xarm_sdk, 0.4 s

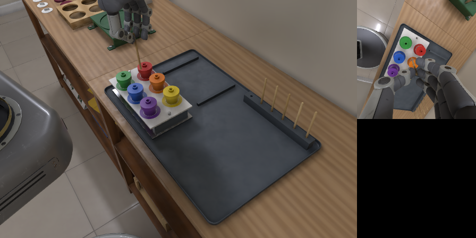R 530 185 254, 20 3 -98, 97 15 20, 2, tips 0 -15 176, 30 6 177, 0 11 179, -30 10 178. Camera 50 -412 690, 50 47 -73, 63 -77 -6
arm.set_servo_cartesian([529.8, 185.0, 254.4, 168.4, 0.3, 98.9])
arm.set_gripper_position(13)
arm.move_thumb(0.0, -14.5, 175.7)
arm.move_index(30.3, 6.2, 177.3)
arm.move_middle(0.0, 11.2, 178.8)
arm.move_ring(-30.3, 10.0, 177.8)

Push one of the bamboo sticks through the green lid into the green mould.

arm.set_servo_cartesian([496.9, 237.0, 244.0, 168.6, 0.2, 98.9])
arm.set_gripper_position(0)
arm.move_thumb(0.0, -12.5, 175.3)
arm.move_index(30.3, 7.1, 177.8)
arm.move_middle(0.0, 8.0, 177.6)
arm.move_ring(-30.3, 10.8, 177.8)
